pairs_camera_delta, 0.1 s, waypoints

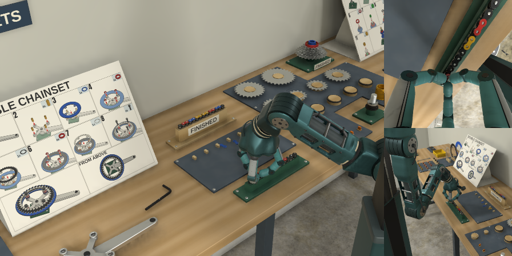R 165 124 1247, 3 83 56, 62 42 -66, 8, tips 0 -12 136, 11 6 136, -10 6 136. Base. Camera 843, -3 -83 -56

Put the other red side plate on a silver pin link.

position x=+0 y=+3 z=+2 rotation rx=+0.3 ry=+0.1 rz=+0.1 grip=-3 thumb thumb_x=+0 thumb_y=+1 thumb_z=-1 index index_x=-1 index_y=-1 index_z=+0 middle middle_x=+1 middle_y=+0 middle_z=-1 | base forward=+0 left=+0 turn_left=-0.1
